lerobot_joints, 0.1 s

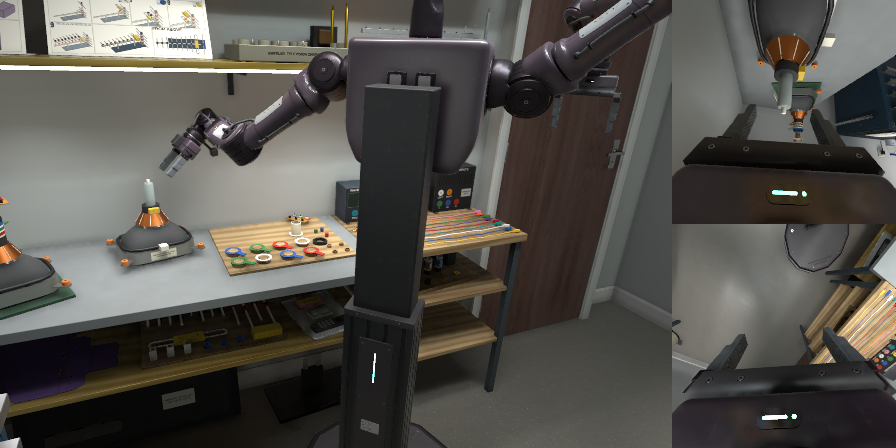R joints 27 134 -5 135 -77 46 139, 286 -361 506, 0 0 -100, 19 98 0, 110. L joints -20 49 44 68 28 -99 71, 125 817 281, -58 40 -71, -56 -83 -1, 78. Torso joints 899. Base. Camera -1006 -219 661, 87 34 -36, 38 -93 3
{"right_j1.pos": 27.0, "right_j2.pos": 134.4, "right_j3.pos": -4.5, "right_j4.pos": 134.8, "right_j5.pos": -76.8, "right_j6.pos": 46.4, "right_j7.pos": 138.8, "right_grip.pos": 100, "left_j1.pos": -19.8, "left_j2.pos": 48.9, "left_j3.pos": 43.6, "left_j4.pos": 68.2, "left_j5.pos": 27.6, "left_j6.pos": -98.8, "left_j7.pos": 71.0, "left_grip.pos": 71, "t1.pos": 899.3, "forward.pos": 0.0, "left.pos": 0.0, "turn_left.pos": 0.0}

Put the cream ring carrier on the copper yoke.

{"right_j1.pos": 27.0, "right_j2.pos": 134.4, "right_j3.pos": -4.6, "right_j4.pos": 134.8, "right_j5.pos": -76.8, "right_j6.pos": 46.4, "right_j7.pos": 138.8, "right_grip.pos": 100, "left_j1.pos": -18.7, "left_j2.pos": 47.4, "left_j3.pos": 41.4, "left_j4.pos": 73.5, "left_j5.pos": 26.8, "left_j6.pos": -98.8, "left_j7.pos": 69.1, "left_grip.pos": 48, "t1.pos": 899.2, "forward.pos": -0.1, "left.pos": 0.0, "turn_left.pos": 0.0}
